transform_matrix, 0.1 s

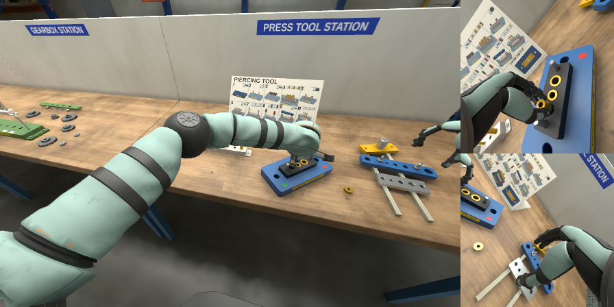R 562 -403 221, 0 1 -100, 97 26 0, 64, tips 13 1 104, 20 78 105, 6 78 105. L 598 -96 84, -1 -2 -100, -100 5 1, 13, tips 13 -25 104, 21 -50 106, 5 -52 105. Base. Camera 143 18 518, 70 20 -68, 24 -97 -3
right matrix: -0.258 0.966 -0.004 0.562 0.966 0.258 0.006 -0.403 0.007 -0.002 -1.000 0.221; gripper: 0.064; thumb: 0.013 0.001 0.104; index: 0.020 0.078 0.105; middle: 0.006 0.078 0.105
left matrix: -0.051 -0.999 -0.007 0.598 -0.998 0.051 -0.020 -0.096 0.020 0.006 -1.000 0.084; gripper: 0.013; thumb: 0.013 -0.025 0.104; index: 0.021 -0.050 0.106; middle: 0.005 -0.052 0.105
base: 0.000 0.000 0.000

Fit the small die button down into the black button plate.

right matrix: -0.259 0.966 -0.003 0.562 0.966 0.259 0.006 -0.403 0.007 -0.001 -1.000 0.221
left matrix: -0.051 -0.999 -0.006 0.598 -0.999 0.051 -0.020 -0.095 0.020 0.005 -1.000 0.084; gripper: 0.000; thumb: 0.013 -0.037 0.101; index: 0.019 -0.043 0.104; middle: 0.005 -0.047 0.104
base: 0.000 0.000 0.001
